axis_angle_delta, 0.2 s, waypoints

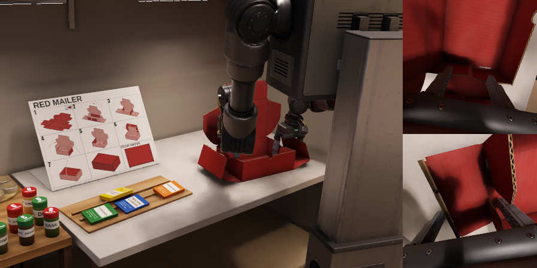R 574 -159 29, 10 7 -99, -24 97 5, 104. L 492 108 89, 3 -8 -100, -98 -19 -1, 67. Base. Camera -1029 741 741, 89 -30 -34, -31 -95 5

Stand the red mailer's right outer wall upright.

right position: 0.1 0.0 -0.1; rotation: 0.56 0.82 0.13 0.4
left position: 0.1 0.1 -0.5; rotation: -0.23 0.95 0.19 0.5; gripper: 6.8
